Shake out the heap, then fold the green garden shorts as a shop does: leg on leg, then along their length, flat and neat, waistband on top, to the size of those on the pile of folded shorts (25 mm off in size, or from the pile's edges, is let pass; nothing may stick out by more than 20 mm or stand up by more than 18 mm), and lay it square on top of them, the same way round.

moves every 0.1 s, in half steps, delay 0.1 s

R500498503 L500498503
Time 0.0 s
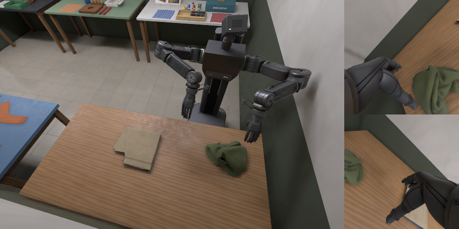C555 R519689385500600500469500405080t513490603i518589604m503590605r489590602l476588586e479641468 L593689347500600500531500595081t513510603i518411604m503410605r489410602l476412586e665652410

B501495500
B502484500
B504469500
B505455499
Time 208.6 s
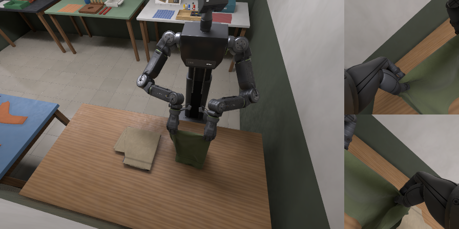C555 R496701357502598482475483405002t514529605i514544606m504543605r490538602l477540592e447677439 L538701346489598485525517595002t514476605i519460605m502461605r489461602l477460592e612686410

R496438490e476436473 L498438491496498501500e505458466
R496438490496498501500e482440476 L498438491496498501500e510448462
R498440491e484444479 L501440492496498501500e508450467
R498442491497498500500e490450482 L499444493e508452472
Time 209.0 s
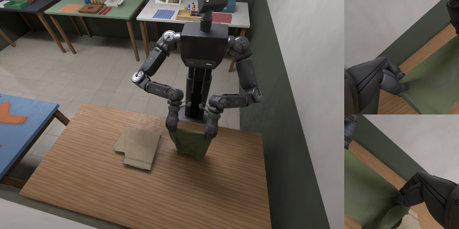C555 R496691354502598480476481405002t514529605i514544606m504543605r490538602l477540592e443667434 L537691344489598483524520595002t514476605i519460605m502461605r489461602l477460592e613678404

R496448493497500500500e492456485 L500450494e509452474
R498460494497500500500e494464490 L500462497497500500500e506462479
R497474497e495472491 L500474497e505472485
R500486500e496482495 L500484500498500501500e503486492
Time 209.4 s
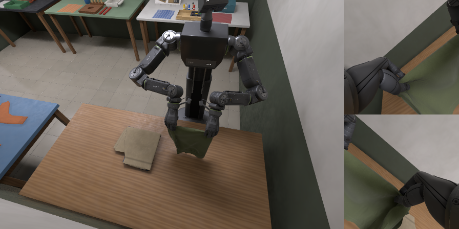C555 R495684353502598479476480405002t514529605i514544606m504543605r490538602l477540592e442660432 L537685343489598481523521595002t514476605i519460605m502461605r489461602l477460592e614672400

hold
hold
hold
hold
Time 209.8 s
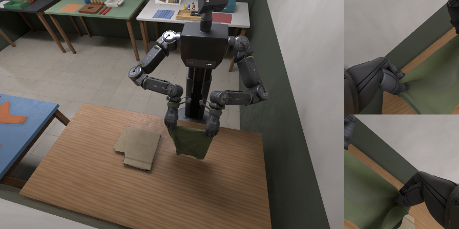C555 R495684353502598479476480405002t514529605i514544606m504543605r490538602l477540592e441659432 L537684342488598481523521595002t514476605i519460605m502461605r489461602l477460592e615671400

hold
hold
hold
B500497500
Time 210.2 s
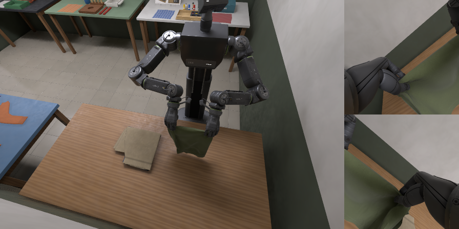C555 R495684353502598479476480405002t514529605i514544606m504543605r490538602l477540592e441659432 L537684342488598481523521595002t514476605i519460605m502461605r489461602l477460592e615671400

B500489499
B501478499
B501468499
B501459500
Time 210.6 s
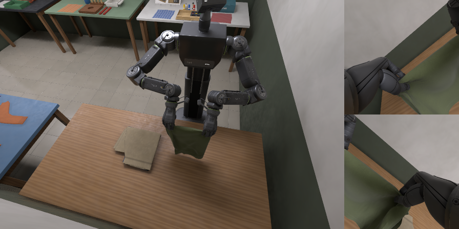C555 R490684354501598479476480405002t514529605i514544606m504543605r490538602l477540592e437659433 L532684343488597481523521595002t514476605i519460605m502461605r489461602l477460592e610671401

B501450499
R498496504 B502443499
B502439499
B502436499
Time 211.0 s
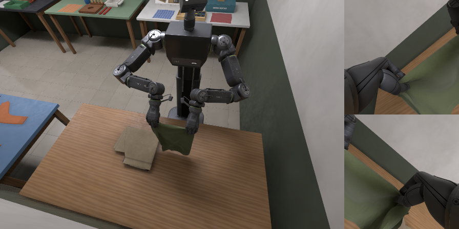C555 R464684358502598479476480405002t514529605i514544606m504543605r490538602l477540592e411659438 L506684348488597481523521595002t514476605i519460605m502461605r489461602l477460592e584671405

B502434499
B502434499
B502436499
B501440499
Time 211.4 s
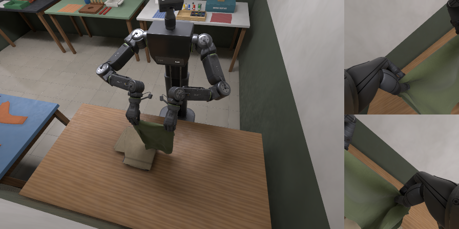C555 R437684363502598479476480405002t514529605i514544606m504543605r490538602l477540592e383659443 L478684353488598481524521595002t514476605i519460605m502461605r489461602l477460592e557671410

L504498502 B501445499
B501451499
R507496502498500501500 B502459500
R506498500 B501469500
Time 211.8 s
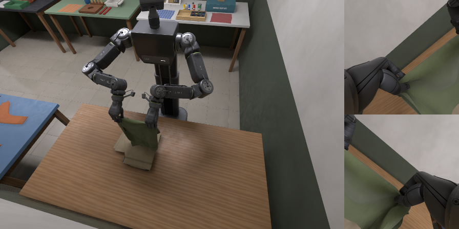C555 R415684367502598478476479405002t514529605i514544606m504543605r490538602l477540592e363659447 L457684357488598481524521595002t514476605i519460605m502461605r489461602l477460592e536671413

R506498500 B501480500
B500490500
hold
hold
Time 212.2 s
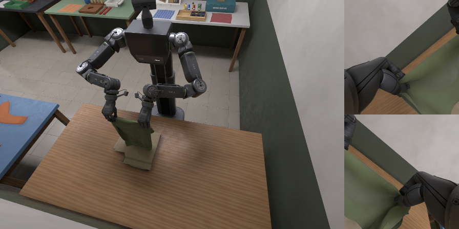C555 R410684368502598478476479405002t514529605i514544606m504543605r490538602l477540592e357659448 L452684357488598481524521595002t514476605i519460605m502461605r489461602l477460592e531671415

hold
hold
hold
hold
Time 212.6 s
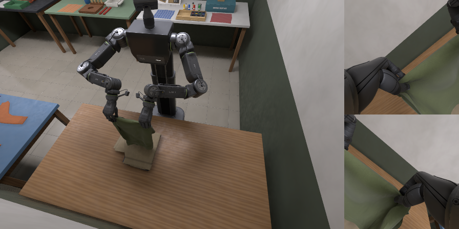C555 R411684368502598478476479405002t514529605i514544606m504543605r490538602l477540592e357659448 L452684357488598481524521595002t514476605i519460605m502461605r489461602l477460592e530671414

hold
hold
L503498503
hold
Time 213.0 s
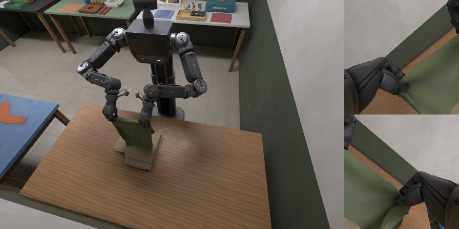C555 R411684368502598478476479405002t514529605i514544606m504543605r490538602l477540592e357659448 L452684357488598481524521595002t514476605i519460605m502461605r489461602l477460592e530671414

hold
hold
hold
hold
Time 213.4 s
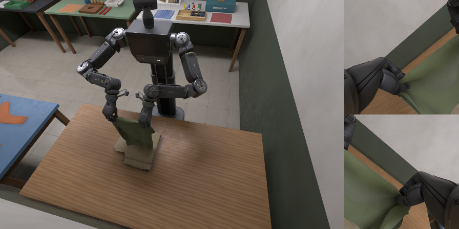C555 R410684368502598478476479405002t514529605i514544606m504543605r490538602l477540592e357659448 L452684357488598481524521595002t514476605i519460605m502461605r489461602l477460592e530671414

hold
hold
hold
hold
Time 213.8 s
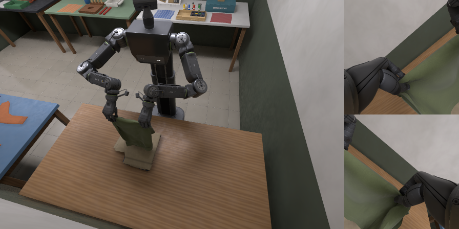C555 R411684368502598478476479405002t514529605i514544606m504543605r490538602l477540592e357659448 L452684357488598481524521595002t514476605i519460605m502461605r489461602l477460592e530671414

hold
hold
hold
hold
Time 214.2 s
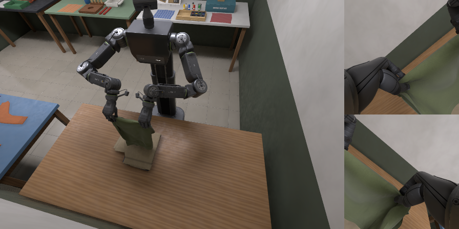C555 R411684368502598478476479405002t514529605i514544606m504543605r490538602l477540592e357659448 L452684357488598481524521595002t514476605i519460605m502461605r489461602l477460592e530671414

hold
B506500500
B517500500
B529499500
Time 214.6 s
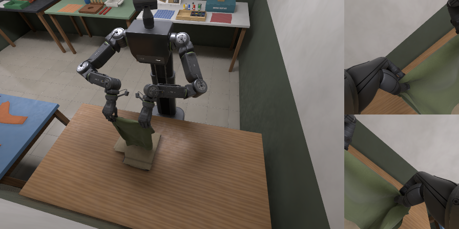C555 R410683367501597477476478405002t514529605i514544606m504543605r490538602l477540592e357659445 L452683356488597481524522595002t514476605i519460605m502461605r489461602l477460592e530671412

B538499500
B544499501
B544499501
B538499500
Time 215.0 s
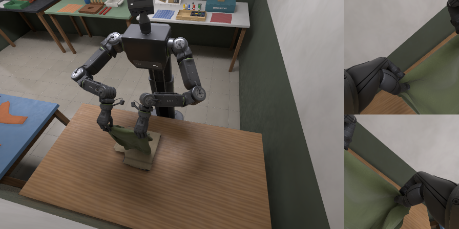C555 R406684350502598478476479405002t514529605i514544606m504543605r490538602l477540592e354659433 L448684339488598482524521595002t514476605i519460605m502461605r489461602l477460592e527671400

B528499500
B516500500
hold
hold
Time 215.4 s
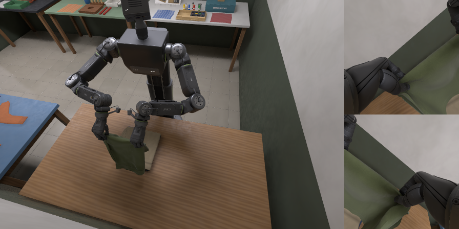C555 R404684340502598478476479405002t514529605i514544606m504543605r490538602l477540592e351659421 L446684330488598481524521595002t514476605i519460605m502461605r489461602l477460592e525671387

hold
hold
hold
hold
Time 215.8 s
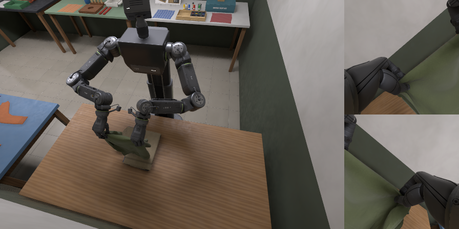C555 R405683341502598478476479405002t514529605i514544606m504543605r490538602l477540592e351659421 L446684331488597481524521595002t514476605i519460605m502461605r489461602l477460592e524671388

hold
hold
hold
hold
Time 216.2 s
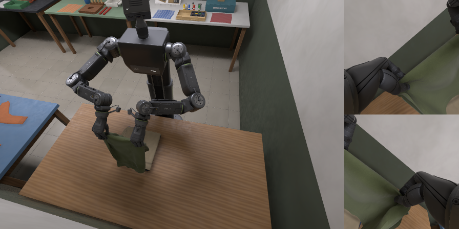C555 R404684341502598478476479405002t514529605i514544606m504543605r490538602l477540592e351659421 L446684330488598481524521595002t514476605i519460605m502461605r489461602l477460592e524671387

hold
hold
hold
R499498496500498500500 L499498496500502500500
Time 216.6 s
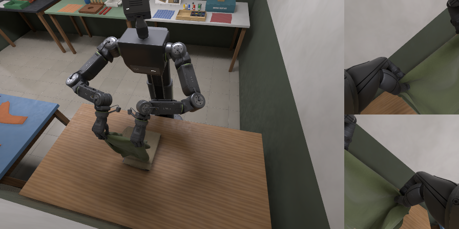C555 R404684341502598478476479405002t514529605i514544606m504543605r490538602l477540592e351659421 L446684330488598481524521595002t514476605i519460605m502461605r489461602l477460592e524671387

R497498487498496501500e500486494 L497498487499504498500e501484492
R494500468500492503500e501474489 L494500468499508498500e498472486
R490502453500488503500e505474485 L492502451497514497500e494470484
R487504437500484503500e515482481 L490504437497518497500e483474483
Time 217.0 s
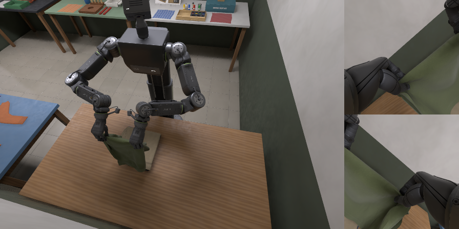C555 R404684337501598478479479405002t514529605i514544606m504543605r490538602l477540592e351657420 L445684327488598481527521594002t514476605i519460605m502461605r489461602l477460592e524669386

R485504428498480504500 L488504428497520497500
R484504424498478504500 L485502425497520497500
R484504424498478504500 L484502424497520497500
R482504428498480504500 L485502428497520497500
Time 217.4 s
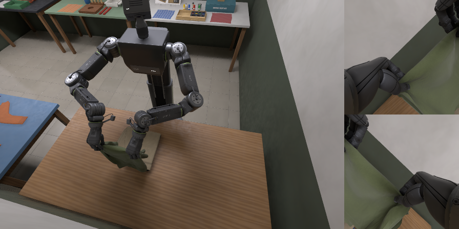C555 R401685325502598479490479403002t514529605i514544606m504543605r490538602l477540592e354655417 L443685314488598482538521590002t514475605i519460605m502461605r489461602l477460592e521665384

R486502435498482504500 L487502434497518497500
R489502451498486504500 L492502451496514498500
R492500467 L495500467496510498500
R494498484 L500498484
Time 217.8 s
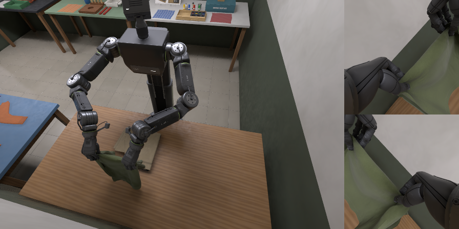C555 R399686313502598479501479402001t515529605i514544606m504543605r490538602l477540592e360653412 L441686303488598482547521585002t514475605i519460605m502461605r489461602l477460592e513661381

L500496494
hold
hold
hold
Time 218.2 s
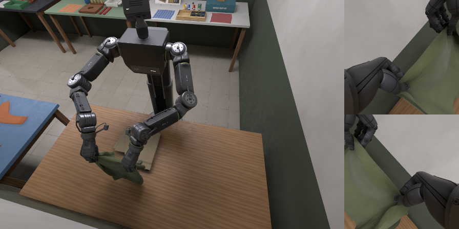C555 R399686312502598478501478402001t515529605i514544606m504543605r490538602l477540592e361653411 L440686302488598481548522585002t514475605i519459605m502461605r489461602l477460592e512661381

hold
R501498504
hold
hold
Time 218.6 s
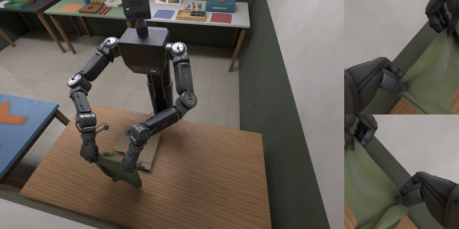C555 R399686312502598478501478402001t515529605i514544606m504543605r490538602l477540592e361653411 L440686302488598481548522585002t514475605i519459605m502461605r489461602l477460592e512661381

hold
hold
hold
hold
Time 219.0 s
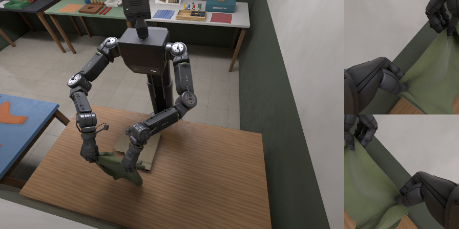C555 R399686312502598478501478402001t515529605i514544606m504543605r490538602l477540592e361653411 L440686302488598481548522585002t514475605i519459605m502461605r489461602l477460592e512661381

hold
hold
hold
hold
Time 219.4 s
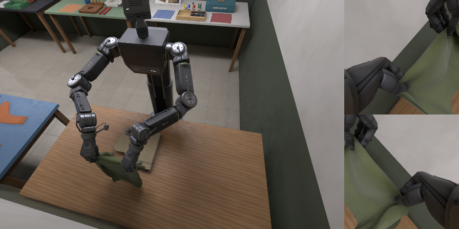C555 R399686312502598478501478402001t515529605i514544606m504543605r490538602l477540592e361653411 L440686302488598481548522585002t514475605i519459605m502461605r489461602l477460592e512661381

hold
hold
hold
hold
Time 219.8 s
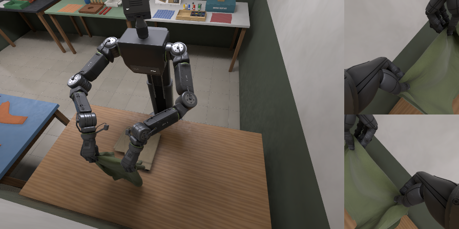C555 R399686312502598478501478402001t515529605i514544606m504543605r490538602l477540592e361653411 L440686302488598481548522585002t514475605i519459605m502461605r489461602l477460592e512661381

hold
hold
hold
hold
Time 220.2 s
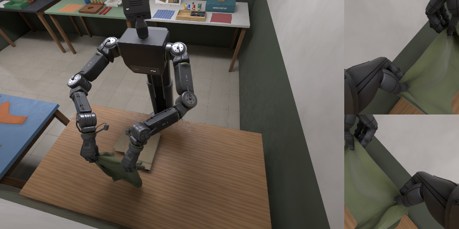C555 R399686312502598478501478402001t515529605i514544606m504543605r490538602l477540592e361653411 L440686302488598481548522585002t514475605i519459605m502461605r489461602l477460592e512661381

hold
hold
hold
hold
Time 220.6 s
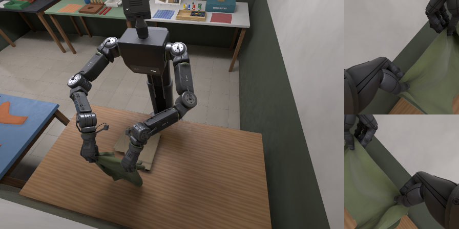C555 R399686312502598478501478402001t515529605i514544606m504543605r490538602l477540592e361653411 L440686302488598481548522585002t514475605i519459605m502461605r489461602l477460592e512661381

hold
hold
hold
hold
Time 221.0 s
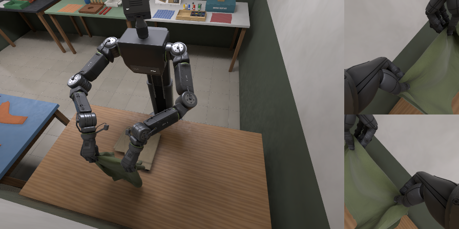C555 R399686312502598478501478402001t515529605i514544606m504543605r490538602l477540592e361653411 L440686302488598481548522585002t514475605i519459605m502461605r489461602l477460592e512661381

hold
hold
hold
hold
